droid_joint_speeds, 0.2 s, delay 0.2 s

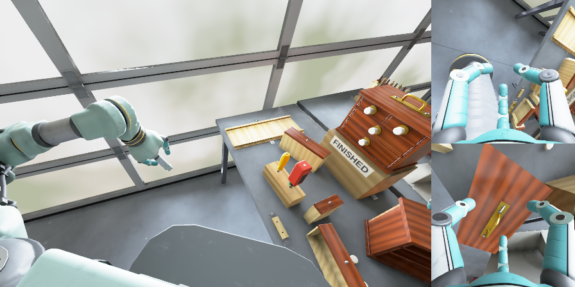R joints 73 82 -76 88 121 -105 54, 404 -574 1028, 0 0 -100, 97 -25 0, 97, tips 0 -61 146, 47 27 147, -47 27 147. L joints 60 66 -60 136 105 -104 -88, 405 268 1050, 28 -14 -95, 95 -8 29, 43, tips 0 30 147, 26 -15 147, -26 -15 147. Torso joints 476. Base. Head 13 47. Camera 102 17 1511, 66 16 -73, 23 -97 0

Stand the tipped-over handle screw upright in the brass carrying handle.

[-0.02, 0.00, 0.00, 0.00, -0.01, 0.03, -0.04, 0.55, 0.000, 0.028, 0.000, -0.033, -0.020, -0.045, 0.030, -0.021, -0.045, 0.00, 0.00, 0.00, 0.00, 0.00, 0.00, 0.00, 0.70, 0.000, 0.000, 0.000, 0.000, 0.000, 0.000, 0.000, 0.000, 0.000, 0.000, 0.000, 0.000, 0.00, 0.00, 0.00]
